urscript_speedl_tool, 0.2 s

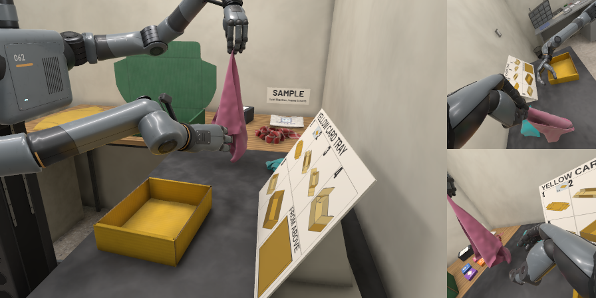R -39 268 801, -6 42 90, 100 1 6, 52, tips 17 12 123, 27 81 125, 6 81 125, -16 81 121. L 27 44 1009, 0 100 0, -25 0 97, 0, tips 16 -36 122, 23 -46 123, 6 -49 124, -13 -48 121. Base. Camera 444, 0 35 93, 100 -1 0

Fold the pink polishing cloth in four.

speedl(in_tool([0.000, 0.000, 0.000, 0.00, 0.00, 0.00]), a=5) # right
rq_move(115) # right
set_thumb([0.000, 0.000, 0.000]) # right
set_index([0.000, 0.000, 0.000]) # right
set_middle([0.000, 0.000, 0.000]) # right
set_ring([0.000, 0.000, 0.000]) # right
speedl(in_tool([0.006, 0.001, 0.000, 0.02, -0.02, 0.13]), a=5) # left
rq_move(254) # left
set_thumb([0.000, 0.000, 0.000]) # left
set_index([0.000, 0.000, 0.000]) # left
set_middle([0.000, 0.000, 0.000]) # left
set_ring([0.000, 0.000, 0.000]) # left
set_base([0.000, 0.000, 0.00])
